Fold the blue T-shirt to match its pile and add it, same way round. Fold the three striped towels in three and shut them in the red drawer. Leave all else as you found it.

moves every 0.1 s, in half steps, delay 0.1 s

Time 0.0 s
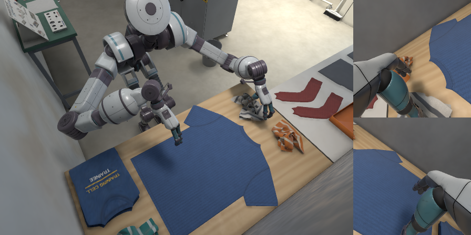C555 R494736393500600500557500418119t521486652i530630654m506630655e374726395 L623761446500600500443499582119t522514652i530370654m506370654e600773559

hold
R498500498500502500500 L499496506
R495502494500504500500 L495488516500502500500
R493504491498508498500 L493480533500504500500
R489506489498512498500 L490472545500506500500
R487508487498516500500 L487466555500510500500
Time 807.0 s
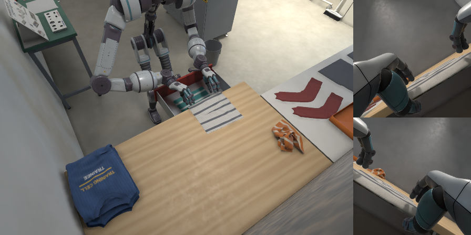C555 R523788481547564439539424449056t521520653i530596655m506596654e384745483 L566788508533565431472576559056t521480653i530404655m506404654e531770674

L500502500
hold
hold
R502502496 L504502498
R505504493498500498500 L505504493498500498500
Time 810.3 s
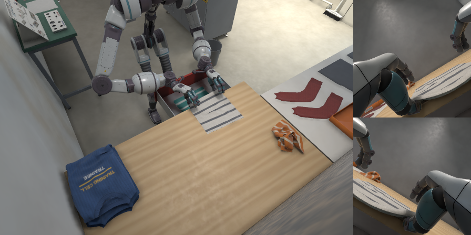C555 R529780470548562438537421451055t521520653i530595655m506595654e387741478 L573780497534562429473578556055t522481654i530405655m506405654e544772664

Rt500500501i500495500m500495500 Li500506500m500505500
Rt500501500i500495500m500495500 Li500505500m500505500
Ri500495500m500495500 Li500506500m500505500
Rt500500499i500495500m500495500 Li500506500m500505500
Ri500495500m500495500 Li500506500m500505500
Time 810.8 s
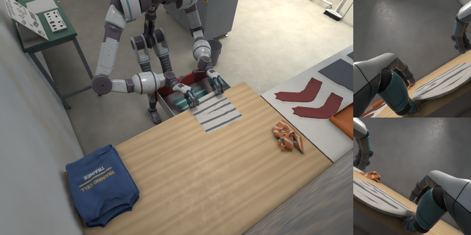C555 R529780470548562438537421451047t521519653i530587655m506587654e387741478 L573780497534562429473578556047t522481654i530414655m506413654e544772664

Ri500495500m500495500 Li500506500m500505500
R502502498i500495500m500495500 Li500506500m500505500
Ri500495500m500495500 Li500506500m500505500
Ri500495500m500495500 Li500506500m500505500
Ri500495500m500495500 Li500506500m500505500
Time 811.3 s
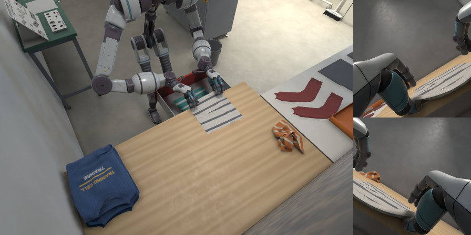C555 R529780470548562438537421451040t521519653i530579655m506579655e387741478 L573780497534562429473578556038t522481654i529423655m506421654e544772664

Ri500495500m500495500 Li500506500m500505500
Ri500495500m500495500 Li500506500m500505500
Ri500495500m500495500 Li500506500m500505500
Ri500495500m500495500 Li500507500m500505500
Ri500494500m500495500 Li500507500m500505500
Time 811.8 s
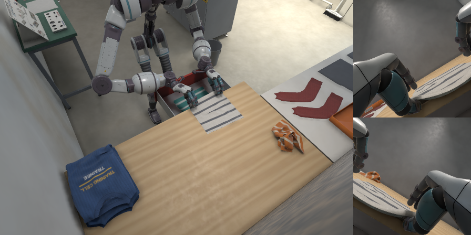C555 R529780470548562438537421451032t521519653i530571655m506571655e387741478 L573780497534562429474578556030t522481654i529432655m506429655e544772664

Ri500494500m500495500 Li500506499m500505500
Ri500494500m500495500 Li500504499m500505500
Ri500494499m500494499 Lm500505500
Rt500505501m500497500 Lm500505500
Rt500513500i500494498m500498499 Lt500488499i500503499m500501499
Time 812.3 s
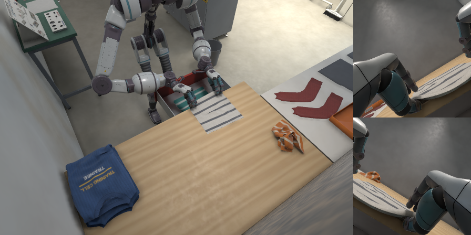C555 R529780470548562438537421451023t521519653i530562655m506563654e387741478 L573780497534562429474578556022t522480654i529440654m506436655e544772664

Rt501523497i499490496m500496498 Lt500483498i500505498m500501498
Rt502524496i499489496m500494497 Lt500485499i500503499m500500499
R503500494498500500500t501518497i500495498m500496499 Lm500501500
Rt501511499i500503502m500499501 Lt500487498m500502500
Lt500487498
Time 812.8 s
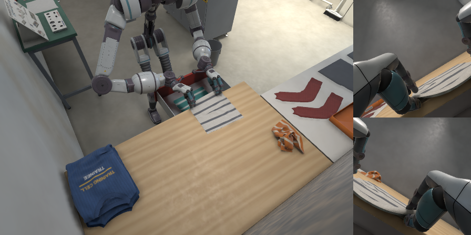C555 R529780471547562438538422450008t521527653i529552651m506557652e387741478 L573780498534562430473578556015t522476654i529443653m506438654e544772665

Lm500502500
Lt500487498
hold
Lt500487498m500501500
hold
hold
Lt500486498
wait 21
Rt500512499
hold
hold
Rt501512498
hold
hold
R505496489 L505494493
R503492492 L505490493
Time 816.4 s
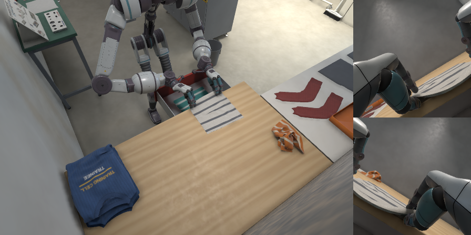C555 R529780471547563438538422450009t521527654i529555652m506558654e387741478 L572780498534563430473578557013t521475654i529443653m506441653e544771665

R503488492 L503488494
R503492494t500509498 L500494498t500494499i500501500m500501500
R500496500t500507499 Lt500496499i500502499
Rt501508498i500498499 Lt501495499
Rt501508498i500497499m500499499 Lt501495499i500503499m500501499
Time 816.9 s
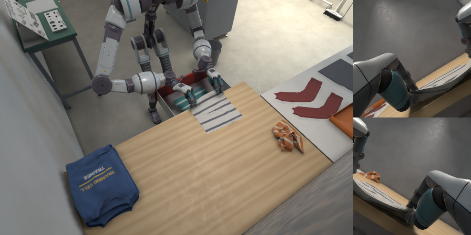C555 R530778470548562437538421451003t521534653i529557653m506558654e387741478 L573778497534562429474578556000t522462652i530443653m506442654e545771664

Rt501509498 Lt501494499i500504499
Rt501510498i500496499m500498499 Lt501493499i499505498m500501499
Rt501511498 Lt501492498i499505498
Ri500494498 Lt501491498i499506498m500501500
Rt501511497 Lt501490497i500507497
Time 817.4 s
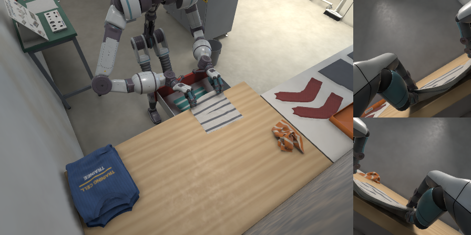C555 R529778470548562437538421451002t521536653i530558653m506558654e387741478 L573778497534562429474579556000t522461652i529442653m506443653e545771664

Rt501512497i499492497m501497498 Lt501489497m500502499
Rt502514496 Lt501489497i500508497
Ri499492497m501496498 Lt501488497i499509496
Rt502515496i500491496 Lt501487496
Rt502516496i500490496 L502498500t501486496i499510496m501502499
R502494498504500502500t502518495 L504492498502500502500t502485495i499511495
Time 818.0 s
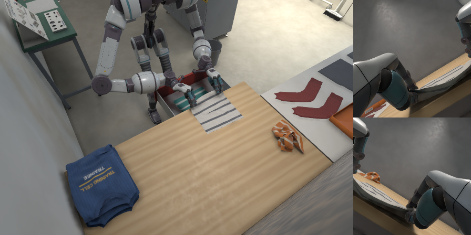C555 R529778470548562437538421451002t521536653i529557653m506558653e387741478 L573778497534562429474579556000t522460652i530442653m506444652e545771664

R505486493507498505500t502519495i499490496 L505488493506502503500i499512495m500503498
R509478489511498509500t502519494m500495497e502476480 L507482489513502507500t502483495m500503498
R509474487513498511500t502520494i498489495e504470476 L511478487517502508500i499513494
R510470483515498511500t502521494m500494497e506470473 L513470485519502508500t502481494m501503498
R512468483517500512500t503522493i498488494e508472475 L512470483519502508500t502480494i499513494m500504498
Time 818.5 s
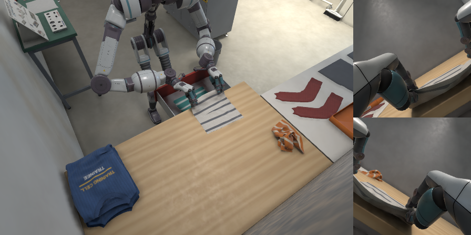C555 R531774469545568442542427446001t521536653i531556653m506558653e387737475 L574774495531568434471573562000t522460652i530443653m506444652e561766662

R512466481517500512500t503523493i499487494m501494497e512472475 L510466481519502508500t502480493i499515493m500504498
R512464481515500513500t503524493e514468473 L512466479519502508500t502479493
R512472479517500512500t503526492i500486494e516468472 L512472477521500508500t502478492
R514470477517500512500m500494496 L514472475521500508500i498516492m501505497
R514474475519500514500t503527491 L514474475523502510500
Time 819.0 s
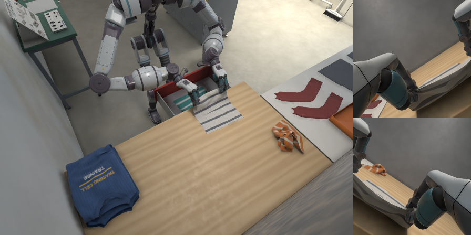C555 R533767464537581453550441437001t521535653i530556652m506558653e391729468 L577767490524580446467559573000t522459652i530442653m506444652e584757650

R514476475520502516500 L516476474523502510500
R516478474520502516500 L516478474523500510500e552468435
R516480476522500516500 L516482474523500510500e544472434
R514484475522500516500 L516482472523502512500
R514488475520500516500 L514488473525502512500
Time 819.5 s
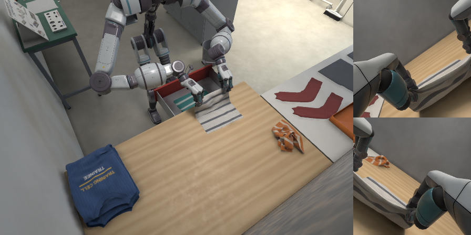C555 R537762458524592468556460427000t521536653i529556653m505557652e397721461 L581762484517591463463540584000t521459652i530441653m506444652e597750633

R516492474519502514500e530468479 L516490472525500510500
R516494474521502514500 L516494472523500510500
R514496475522500516500 L516498472523502510500
R514498475520500516500 L516498472523502510500
R514496477517500512500 L514496475521500510500
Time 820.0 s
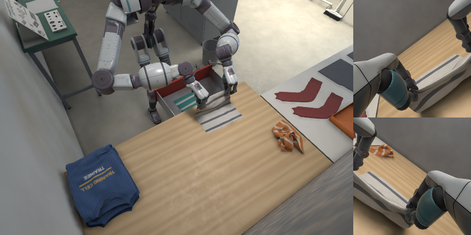C555 R540761452510598486560483422000t521536653i529556653m505557652e404713456 L584761478507598484461518591000t521459652i530441654m506444652e603745616

R512496479517502510500 L510496479519500508500
R509498485513502509500 L508498483515500507500
R507498489509500507500 L507498487510500503500
L503500494506500501500
R502498498502500502500
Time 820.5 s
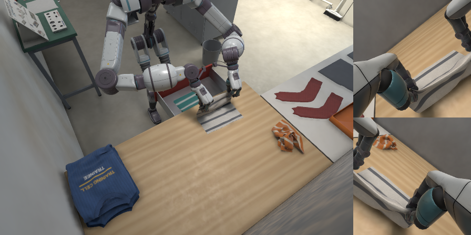C555 R543760448501600499560499420000t521536653i529556653m505557652e411710454 L586761473500600499461501592000t521458652i530441654m506444652e604742603

hold
hold
hold
hold
R500506500 L500506500502500502500
R500512498502500502500 L502512498
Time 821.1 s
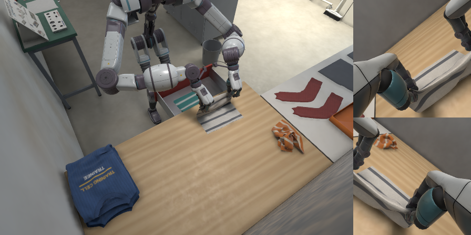C555 R543760448500600500560500420000t521536653i529556653m505557652e411710454 L586760473500600500461500592000t521458652i530441654m506444652e604742603

R502520496507500505500 L504518496506500503500
R505520491509500507500e514496497 L505520491510502503500
R509518485511502507500e520492496 L510518481513502505500
R514514477511502507500 L514514473513500505500
R516512472511502507500 L515510470513500505500
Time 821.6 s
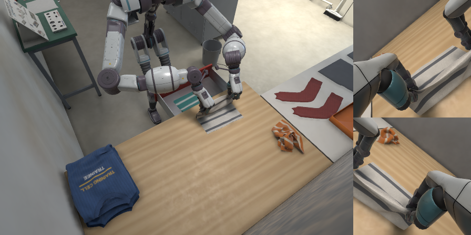C555 R543764446495600506559507420000t521536653i529556653m505557652e414710454 L587765471497600507462492592000t521458652i530441654m506444652e603742599

R516510472511500507500 L515508470511502505500
R516508472511500507500 L515508470511502505500
R516510472509500507500 L516510472510500503500
R514514473509502507500 L516514472510500503500
R514514475509502507500 L516514472510500503500
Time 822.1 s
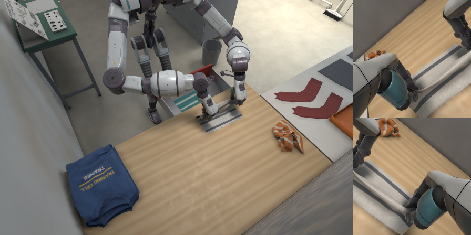C555 R547767439489598516558519421000t521536653i529556653m505557652e422709453 L591768464493598518463480591000t521458652i530441654m506444652e602740587

R514516475509502507500 L516516472511500505500
R514518477509500507500 L516516472511502505500
R512520477511500507500 L516518474510502503500
R514520477511500505500e532496499 L512518475510500503500
R512522477509502505500 L512522477510500503500
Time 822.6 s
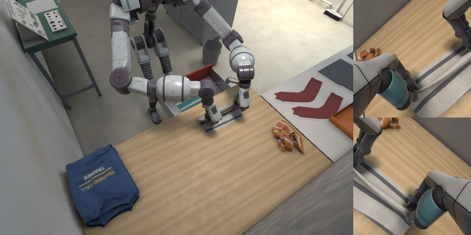C555 R551772433482595525555531423000t520536653i529556652m505557652e430709454 L595772457489595528465470589000t521458652i530441654m506444652e600737576

R512522479509502507500 L512522477510500503500
R510520481509500507500 L512522481510500503500
R510520483507500505500 L510520483508500503500e493484470
R507518489504500504500 L507518489506500501500
R505512491504500502500 L505510491504500502500
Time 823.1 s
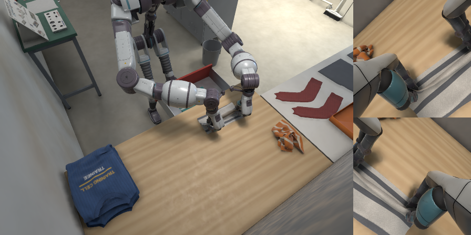C555 R553778428477591533553540425000t520536653i529556652m505557652e439709455 L598778452485591538467459585000t521458652i530441654m506444652e597734567

L502506496
hold
hold
hold
hold
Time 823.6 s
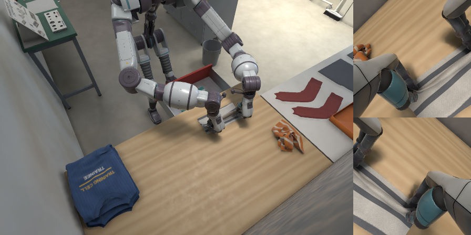C555 R554779427476591535552542426000t520536653i529556652m505557652e441709455 L598779451484591539467458584000t521458652i530441654m506444652e596733565

R498498500
R498494502 L500498500
R498490504 L500496500
R499486506 L500494502
R495486509 L498494502
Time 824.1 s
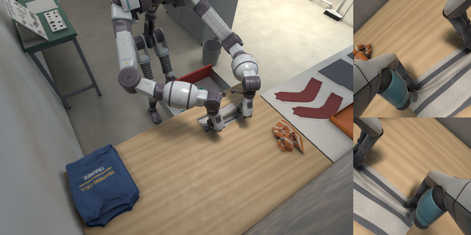C555 R554778428476591534552542426000t520536653i529556652m505557652e441709455 L598779451484591539467458584000t521458652i530441654m506444652e596733565

R493486511 L498496502
R493492515 L498498502
R493500515
R493508513
R497512506 L500504500
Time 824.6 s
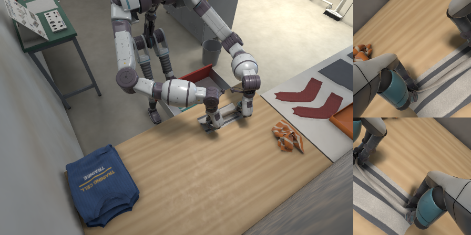C555 R552776431476591534552542426000t520536653i529556652m505557652e438709454 L598778452484591539467458584000t521458652i530441654m506444652e597733565

R500514500 L502506498
R504514496 L502506498
R505510493 L502504498
R503506494
R502504498 L500502500
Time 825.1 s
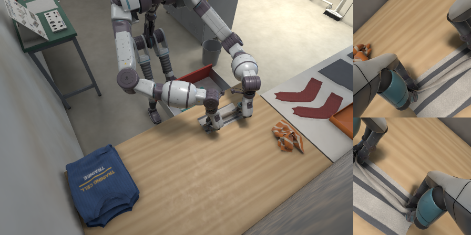C555 R552779431476591535552542426000t520536653i529556652m505557652e438710455 L598779451484591539467458584000t521458652i530441654m506444652e596733565

hold
R500500500
hold
Rt503525493 Lt502480493m500504497
R503500494498500500500t503517496i500500499m501504501 L500500500498500498500t502488496i499505497m500495500
R505500487496500498500t501501500i501520504m500515502 Lt500504500i500484502m499479503
R507500485496498498500t501489501i501529502m499529503 L500500500496500498500t500516502i500476501m500468503
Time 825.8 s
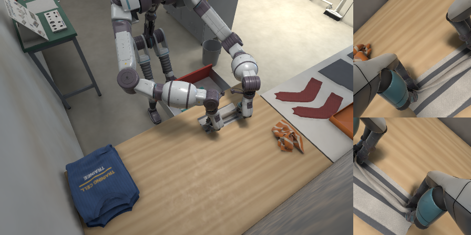C555 R553779430476591534552542426000t521537653i529557653m505558652e439710455 L598779451485591539467458585000t521458651i530440654m506443652e596734565

R507500487496498496500t500484501i500527501m501524501 L500498500496498498500t500520503i500474501
R505500493t500488501m501515500 Lt500514502i500482500m500485500
Ri500508499m501509500 L500498500498500500500t500505500i500490500m500494500
R502500498498500498500 L500500498496500498500
R502498496494500497500 L502500496494500497500m500499500
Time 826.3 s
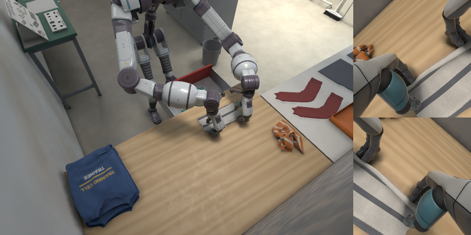C555 R554779427477592531554539425043t521525653i530589655m506587654e439710455 L598779451485592536466461585044t521475654i530411655m506410655e597734567

R503498492489500493500m500501500 L505500493489500495500
R505500489487500491500e484498495 L507500491486500495500
R507500487485500489500 L507500487483500494500
R508498483485500487500 L508500483481500492500
R510498479483500488500 L510498481479500492500
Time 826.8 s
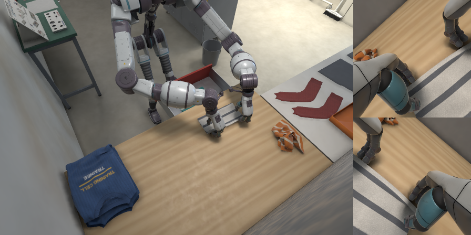C555 R556779425483596522556528422046t521525654i530590654m506591655e436710455 L600779449489596527464471589046t521475653i530409655m506409655e597737570

R510500479483500488500 L510500481479502494500
R512502479485500487500 L512502479481502494500
R512504477485500489500 L514502477483500494500
R512504477485500489500 L514502477483500492500
R510500479485500489500 L510502481481500492500
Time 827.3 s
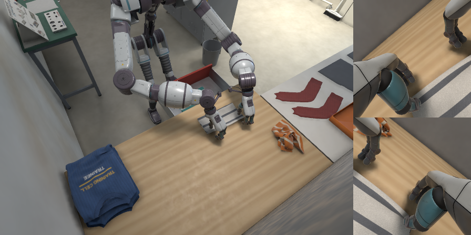C555 R559779418494599508558510419046t521525654i530590654m506591655e433712455 L603779442496599510464489592046t521475653i530409655m506409655e597739574

R505490489487500489500 L505492491486500495500
R500478500491500493500e484494495 L502478500490500497500
R498472504494500497500e487486493 L500468502494500497500
R498468504 L496470504496500498500
R496470504498500498500 L495470507
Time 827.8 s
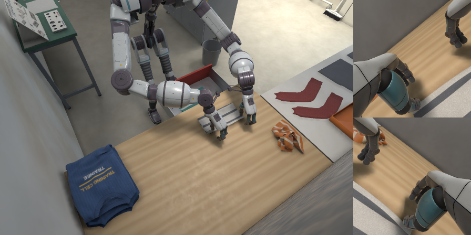C555 R561775415501600498559498419046t521525654i530590654m506591655e430712455 L605776439501600499463502593046t521475653i530409655m506409655e597741577

R495470509 L495472509498500500500
R492478517 L491476515e511492513
R488482523 L488482523
R486488525502500502500 L486488527502500500500
R484492528 L482494528
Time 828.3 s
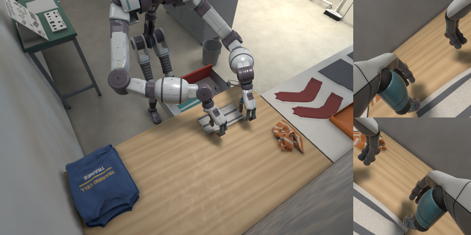C555 R559769419502600497558496419046t521525654i530590654m506591655e426710454 L603769443501600497463504593046t521475653i530409655m506409655e600739581

R484494528 L484496526502500502500
R484498528 L484498528
R486502527502500502500 L484500528502500502500
R484506528e488498499 L484506528
R486512525 L486512525
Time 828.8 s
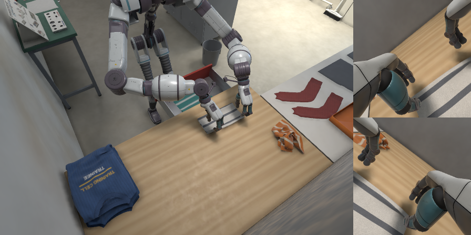C555 R555768426501600498558498419046t521525654i530590654m506591655e422711454 L599768450501600498463502593046t521475653i530409655m506409655e601741586

R486516523 L488518523
R488520521 L490520521
R492520517 L490518517502500500500
R493514513 L493512513
R495510509 L495512509
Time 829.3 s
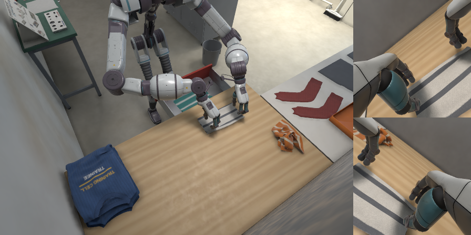C555 R551772432501600499558498419046t521525654i530590654m506591655e419713455 L595772456501600499463501593046t521475653i530409655m506409655e601743592

hold
hold
hold
R500502500 L500500500
hold
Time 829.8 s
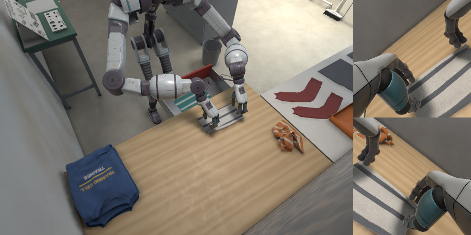C555 R551773433501600499558499419046t521525654i530590654m506591655e418714455 L595773457501600499463501593046t521475653i530409655m506409655e600744593

hold
Rt500505500i500497500m500496500 L500502500
R498504500t500508500i500494500m500493500 L500504500
R498506502t500511500i500491500m500490500 L500508498
R498508502t500511500i500490500m500489500 L500508498
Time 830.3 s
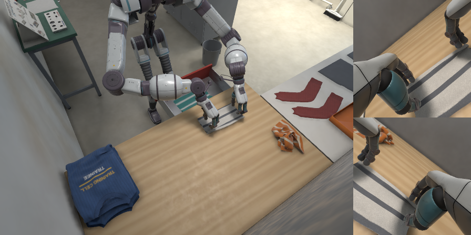C555 R550774433501600499558499419035t521530654i530586654m506586655e418714455 L595774457501600499463501593046t521475653i530409655m506409655e600744593

R498510500498500498500t500504500i500496500m500495500 L502510498
R496512500t500504500i500496500m500496500 L502512498
R496512502498500498500t500502499i500499500m500499499 L500512498
R496508500498500498500t501509498i500494499m500496499 L500510498
R496510500498500498500t500501500i500498500m500499500 L500510498
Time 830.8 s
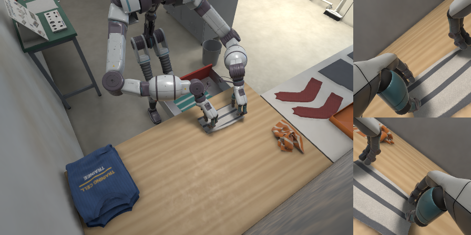C555 R550776434502600497558497419018t522539653i530578654m506577654e417716456 L595776457501600499463501593046t521475653i530409655m506409655e600745593

R496508500498500498500t500503500i500498500m500499500 L500510498
R498508500t499497501i500501501 L500508498
Rm500501500 L502506498
R500504502
L500502500
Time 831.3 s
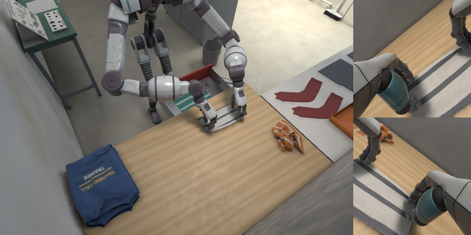C555 R549778434503600496558495419015t522541653i530577655m506576654e416717457 L595779456501600499463501593046t521475653i530409655m506409655e599745593

R500500500498500500500
hold
R500500500
hold
R500504500 L500504500
R502508498e502496498 L500508500
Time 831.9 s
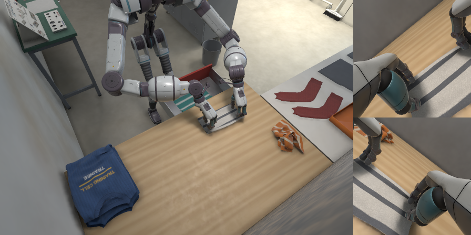C555 R549778434503600495558495419016t521540653i530577655m506577654e416717457 L595779456501600499463501593046t521475653i530409655m506409655e599746593

R502514498 L500512500
R502514498 L500516500
R500518500 L500518500
R500518498 L500516502
R500516498 L500512500
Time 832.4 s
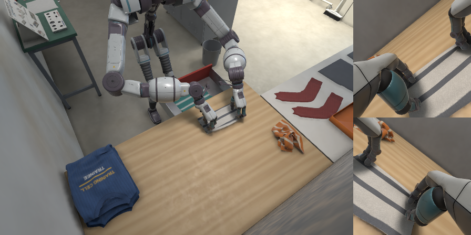C555 R550782433503600495558495419016t521540653i530577655m506577654e416718457 L595782456501600499463501593046t521475653i530409655m506409655e598747594

R500512500 L500508500
L500504500
hold
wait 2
R500502500 L500502500
R500504500 L500504500
